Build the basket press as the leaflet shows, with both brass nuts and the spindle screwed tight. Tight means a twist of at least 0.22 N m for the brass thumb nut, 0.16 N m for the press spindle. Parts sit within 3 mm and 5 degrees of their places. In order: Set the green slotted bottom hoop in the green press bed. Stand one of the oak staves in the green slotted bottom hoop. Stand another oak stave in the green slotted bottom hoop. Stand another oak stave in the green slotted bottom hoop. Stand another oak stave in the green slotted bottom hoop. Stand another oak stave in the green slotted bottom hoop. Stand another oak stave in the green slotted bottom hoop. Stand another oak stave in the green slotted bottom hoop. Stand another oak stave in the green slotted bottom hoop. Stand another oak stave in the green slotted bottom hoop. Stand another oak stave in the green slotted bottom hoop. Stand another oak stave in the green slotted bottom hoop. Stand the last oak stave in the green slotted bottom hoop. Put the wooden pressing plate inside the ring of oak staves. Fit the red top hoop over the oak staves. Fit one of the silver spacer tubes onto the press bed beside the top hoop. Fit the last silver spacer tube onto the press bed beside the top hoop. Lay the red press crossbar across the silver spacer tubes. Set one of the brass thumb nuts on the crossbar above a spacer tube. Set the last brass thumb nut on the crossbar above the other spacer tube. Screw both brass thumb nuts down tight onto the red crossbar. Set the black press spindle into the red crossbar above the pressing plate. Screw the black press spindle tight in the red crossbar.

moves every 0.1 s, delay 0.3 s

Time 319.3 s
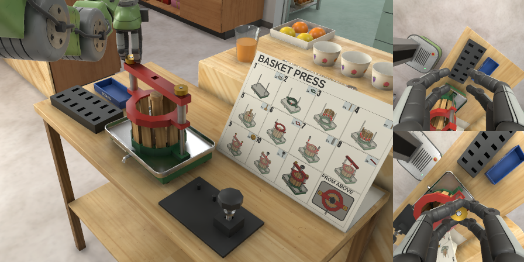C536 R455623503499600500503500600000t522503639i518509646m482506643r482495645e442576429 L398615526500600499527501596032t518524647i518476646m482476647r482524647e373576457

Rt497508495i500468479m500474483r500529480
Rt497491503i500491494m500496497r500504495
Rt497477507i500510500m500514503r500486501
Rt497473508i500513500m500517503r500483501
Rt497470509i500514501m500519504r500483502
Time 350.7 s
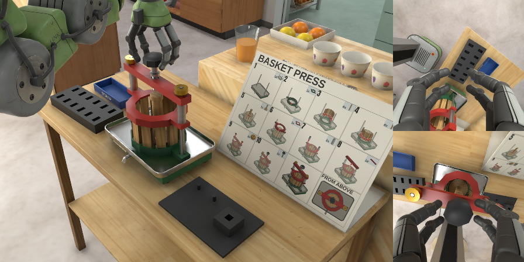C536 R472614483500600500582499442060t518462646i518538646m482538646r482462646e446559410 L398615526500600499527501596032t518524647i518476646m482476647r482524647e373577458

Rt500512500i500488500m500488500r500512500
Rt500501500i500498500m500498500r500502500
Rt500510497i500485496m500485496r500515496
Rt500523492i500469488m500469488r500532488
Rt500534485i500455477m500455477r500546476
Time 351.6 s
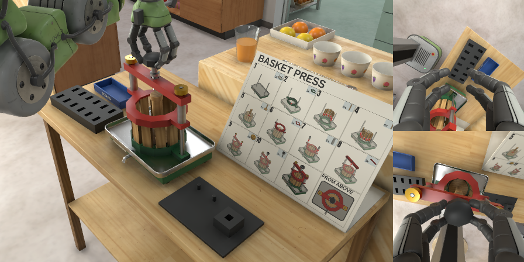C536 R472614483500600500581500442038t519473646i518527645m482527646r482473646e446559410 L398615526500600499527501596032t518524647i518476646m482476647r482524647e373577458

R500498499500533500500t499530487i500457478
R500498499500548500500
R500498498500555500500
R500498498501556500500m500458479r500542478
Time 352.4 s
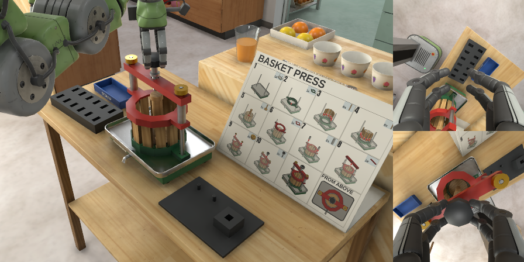C536 R472614483500600500506500400038t519473645i518527645m482527645r482474646e447565411 L398615527500600499527501596032t518524647i518476646m482476647r482524647e373577458

R500498498500556500500
R500498498500555499500
R499498498500555499500
R499498498500556500500
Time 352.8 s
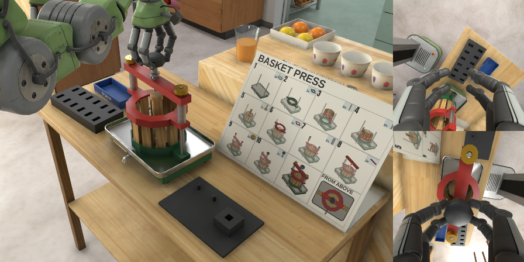C536 R472614483500600500430500428038t519473645i518527645m482526645r482474646e447569412 L398615527500600499527501596032t518524647i518476646m482476647r482524647e373577458

R500498498500556500500
R499498498500556500500e501502502
R499498498500555500500e500498501
R499498498500556500500
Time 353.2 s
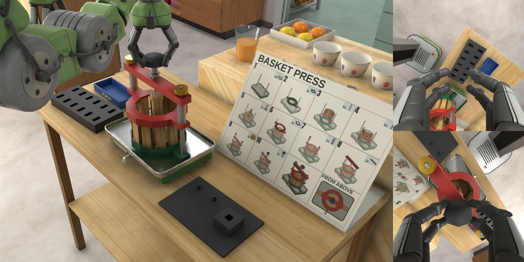C536 R472614483500600500400500503038t519473645i518527645m482526645r482473646e447574413 L398615526500600499527501596032t518524647i518476646m482476647r482524647e373577458

R499498498500556500500e500500503
R499498498500556500500e500497502
R499498498500555500500e500497502
R499498498500556500500e500499503
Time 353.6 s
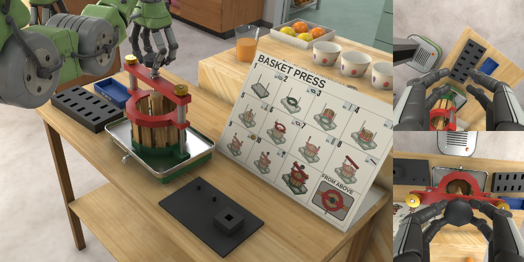C536 R472615483500600500435500576038t519473645i518527645m482526645r482474646e447575413 L398615526500600499527501596032t518524647i518476646m482476647r482524647e373577458

R499498498500556500500e501499503
R499498498500556500500e501498503
R499498498500556500500
R499498498500556500500
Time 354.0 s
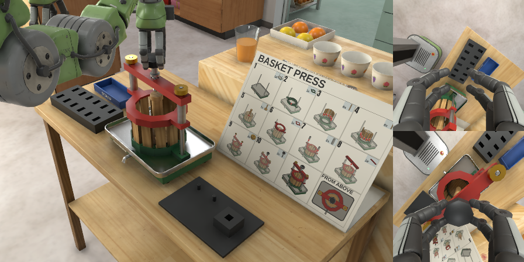C536 R472615483500600500512500599038t519473645i518527645m482526645r482474646e447575413 L398615526500600499527501596032t518524647i518476646m482476647r482524647e373577458

R499498499500556500500i501458479m501458479r501542478
R499498499500552500500
R499498499500533501500
R499498499500512501500
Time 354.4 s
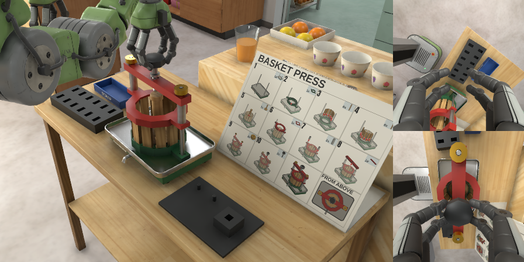C536 R472615483500600500582500558038t519473645i518527645m482527645r482474646e447577413 L398615526500600499527501596032t518524647i518476646m482476647r482524647e373577458

hold
hold
Rt500516495i501477492m501477492r501523492
Rt500499500i500499500m500499500r500501500
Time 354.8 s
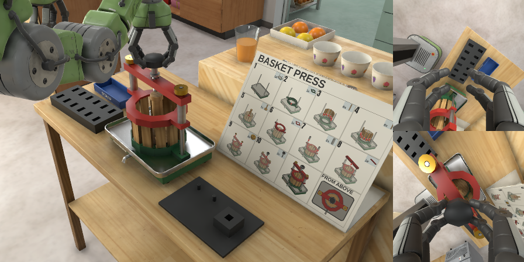C536 R472615483500600500599500511038t519473645i518527645m482527645r482474646e448579414 L398615526500600499527501596032t518524647i518476646m482476647r482524647e373577458

Ri500501500m500501500r500499500
Rt500499500i500501500m500501500r500499500
Rt500499500i500501500m500501500r500499500
Rt500498500i500501500m500501500r500498500
Rt500491500i500507500m500508500r500491500
Ri500509500m500509500r500491500
Ri500506500r500494500
Rt499498500m500503500
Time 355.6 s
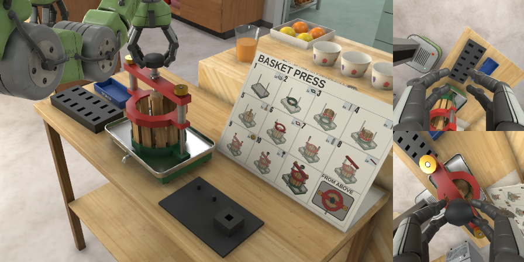C536 R472614483500600500599500511044t519471646i518531646m482531646r482470646e448579415 L398615526500600499527501596032t518524647i518476646m482476647r482524647e373577458

R500499498500497500500t499499501i500500501m500500501
R500499498500493500500
R500500498501480500500m500499500
R500500498501461500500
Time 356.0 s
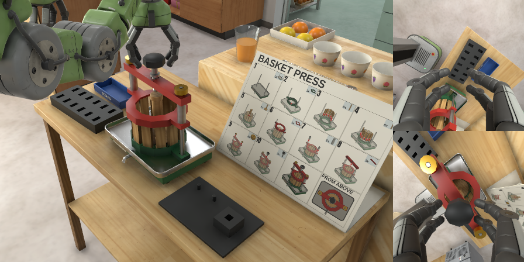C536 R472614483500600500599500511060t519462646i518538646m482539646r482463646e448579415 L398615526500600499527501596032t518524647i518476646m482476647r482524647e373577458

R501499498500449500500
R500499498500445500500
R500499498500444500500
R500499499500444500500
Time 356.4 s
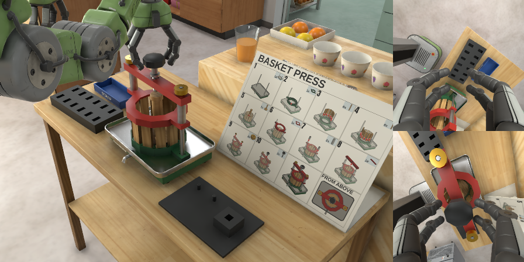C536 R472615483500600500591500542060t518462647i518538647m482538647r482463646e448578414 L398615526500600499527501596032t518524647i518476646m482476647r482524647e373577458

R500499499500445500500
R500500498500445500500
R500499498501444500500
R500499499501444500500
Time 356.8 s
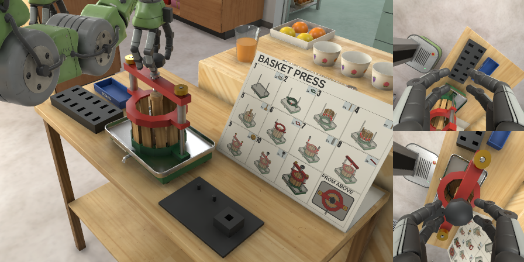C536 R472614483500600500531500595060t518462647i518538647m482538646r482463646e447574413 L398615526500600499527501596032t518524647i518476646m482476647r482524647e373577458

R499499498500445500500
R499499498500445500500
R500499498500445500500
R500500499500444500500
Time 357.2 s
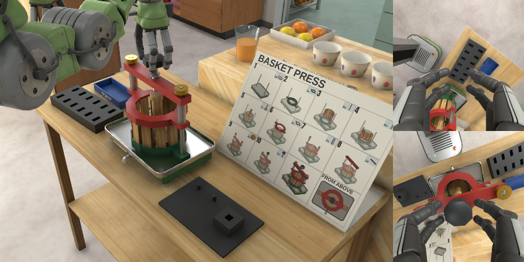C536 R472615483500600500450500587060t518462647i518538647m482538646r482463646e447571412 L398615526500600499527501596032t518524647i518476646m482476647r482524647e373577458

R500499499500444500500
R500499498500445500500
R500499498500445500500
R500499498500444500500
